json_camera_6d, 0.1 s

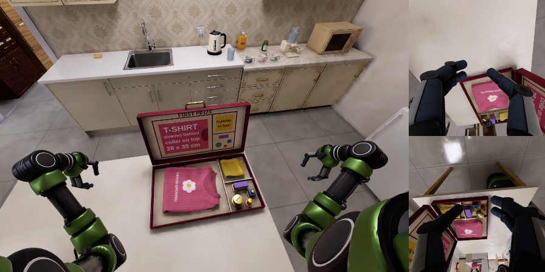R 480 161 739, -25 67 70, 17 74 -65, 50, tips 0 -34 146, 12 33 147, -12 34 147. L -483 183 689, 0 66 75, 20 -74 64, 35, tips 0 27 145, 12 -26 147, -12 -26 147. Base. Head -6 49. Camera 929, 0 -66 -75
{"right": {"position": [0.480, 0.161, 0.739], "rotation": [0.952, 0.046, 0.303, 0.170, 0.742, -0.648], "gripper": 0.050, "thumb": [0.000, -0.034, 0.146], "index": [0.012, 0.033, 0.147], "middle": [-0.012, 0.034, 0.147]}, "left": {"position": [-0.483, 0.183, 0.689], "rotation": [-0.980, -0.151, 0.133, 0.201, -0.739, 0.644], "gripper": 0.035, "thumb": [0.000, 0.027, 0.145], "index": [0.012, -0.026, 0.147], "middle": [-0.012, -0.026, 0.147]}, "base": [0.000, 0.000, 0.000], "head": [-0.099, 0.851]}

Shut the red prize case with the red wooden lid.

{"right": {"position": [0.481, 0.160, 0.740], "rotation": [0.952, 0.047, 0.303, 0.170, 0.742, -0.648], "gripper": 0.050, "thumb": [0.000, -0.034, 0.146], "index": [0.012, 0.033, 0.147], "middle": [-0.012, 0.034, 0.147]}, "left": {"position": [-0.482, 0.182, 0.688], "rotation": [-0.980, -0.151, 0.133, 0.201, -0.739, 0.643], "gripper": 0.036, "thumb": [0.000, 0.027, 0.145], "index": [0.012, -0.026, 0.147], "middle": [-0.012, -0.027, 0.147]}, "base": [-0.001, 0.005, 0.000], "head": [-0.098, 0.851]}
